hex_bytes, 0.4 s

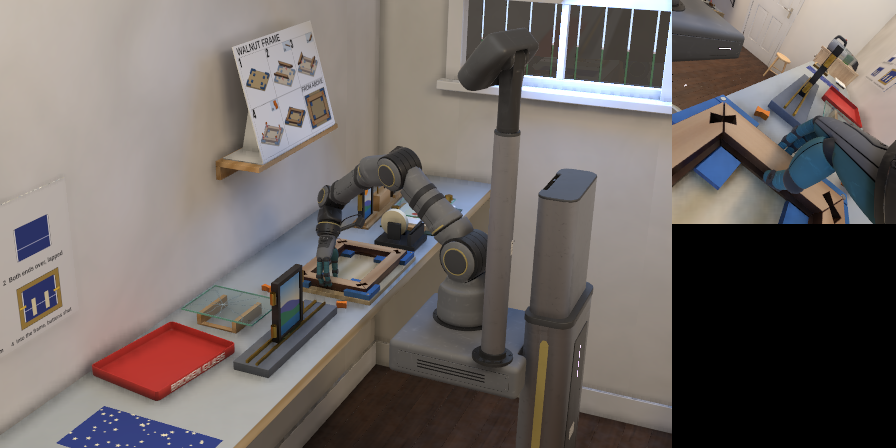R -12 1069 2320, 16 98 -9, -42 -1 -91, 29, tips 13 19 105, 17 60 105, 3 61 105. Base. Camera 1102, 0 37 93, 100 0 0

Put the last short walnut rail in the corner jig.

80080080080080080094F7F371C82B80489381B7FD84F80D800800800
